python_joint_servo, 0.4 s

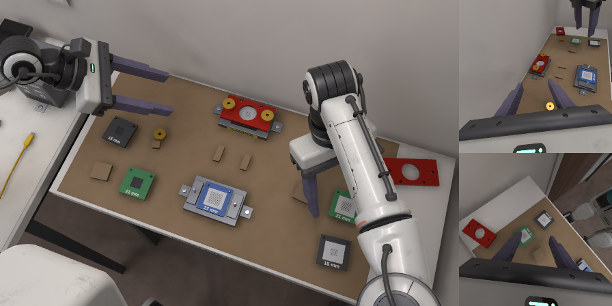R joints 105 3 -109 49 108 -110 -11, 522 -126 90, -23 -32 -92, -81 59 0, 74. L joints 73 75 -66 105 -72 52 -26, 541 257 116, 49 -59 -64, -76 -64 0, 67. Torso joints 287. Camera 252 -98 844, 31 22 -92, 51 -86 -4
right.servo_j([1.836, 0.046, -1.894, 0.860, 1.893, -1.919, -0.195])
right.gripper.move(0.074)
left.servo_j([1.270, 1.311, -1.149, 1.841, -1.258, 0.907, -0.458])
left.gripper.move(0.067)
torso.move(0.287)

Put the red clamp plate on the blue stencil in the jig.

right.servo_j([1.844, 0.112, -1.937, 0.968, 1.719, -1.843, -0.612])
left.servo_j([1.269, 1.311, -1.150, 1.841, -1.258, 0.906, -0.459])
